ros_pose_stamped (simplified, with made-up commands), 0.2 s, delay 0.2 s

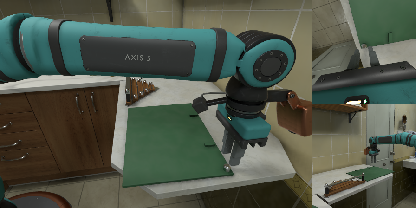R 714 -423 970, 0 0 -100, 40 91 0, 26. Camera 424 -580 1270, 44 75 -49, 85 -52 -3
pose: {position: {x: 0.7143, y: -0.4227, z: 0.9700}, orientation: {x: -0.206, y: -0.978, z: 0.000, w: 0.000}}
gripper: {position: 0.0260}

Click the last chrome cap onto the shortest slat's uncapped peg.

pose: {position: {x: 0.7146, y: -0.4212, z: 0.9636}, orientation: {x: -0.206, y: -0.979, z: 0.000, w: 0.000}}
